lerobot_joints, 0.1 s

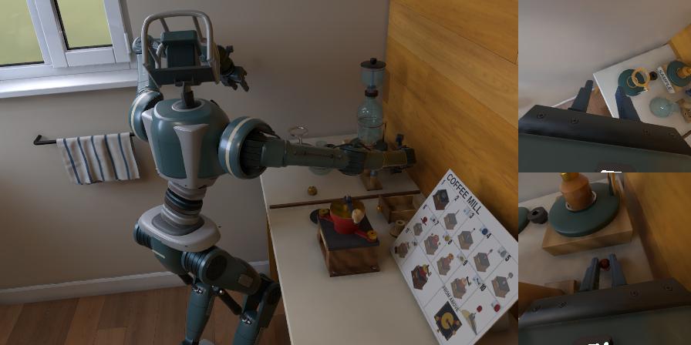R joints 71 42 -92 35 -26 51 -88, 670 -352 17, 54 61 -58, 75 -67 -1, 19. L joints 135 44 -104 127 -94 85 91, 433 161 313, 63 11 -77, 17 -99 0, 42. Torso joints 342. Base. Camera -837 -1047 933, 64 58 -50, 64 -76 -6
{"right_j1.pos": 71.3, "right_j2.pos": 42.3, "right_j3.pos": -92.3, "right_j4.pos": 35.3, "right_j5.pos": -25.6, "right_j6.pos": 51.2, "right_j7.pos": -87.7, "right_grip.pos": 17, "left_j1.pos": 134.9, "left_j2.pos": 43.6, "left_j3.pos": -104.2, "left_j4.pos": 126.5, "left_j5.pos": -93.5, "left_j6.pos": 85.4, "left_j7.pos": 90.5, "left_grip.pos": 38, "t1.pos": 341.8, "forward.pos": 0.0, "left.pos": 0.0, "turn_left.pos": 0.0}

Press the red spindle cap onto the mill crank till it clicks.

{"right_j1.pos": 71.3, "right_j2.pos": 42.3, "right_j3.pos": -92.3, "right_j4.pos": 35.3, "right_j5.pos": -25.6, "right_j6.pos": 51.2, "right_j7.pos": -87.7, "right_grip.pos": 0, "left_j1.pos": 134.9, "left_j2.pos": 43.6, "left_j3.pos": -104.2, "left_j4.pos": 126.5, "left_j5.pos": -93.5, "left_j6.pos": 85.4, "left_j7.pos": 90.5, "left_grip.pos": 38, "t1.pos": 341.8, "forward.pos": 0.0, "left.pos": 0.0, "turn_left.pos": 0.0}
